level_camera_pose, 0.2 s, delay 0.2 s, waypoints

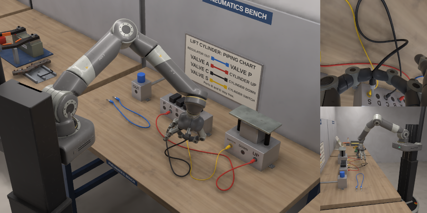R 124 1292 1717, -8 96 27, -95 -16 28, 0, tips 0 -15 158, 30 94 176, 0 8 160, -30 94 176. Base. Camera 1401, 0 54 84, 100 0 0
R531823679492596527405484528000t500500500i500500500m500500500r500500500 B500500500

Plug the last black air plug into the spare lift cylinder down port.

R553828667497596528416482551000t500515491m500478485r500500501
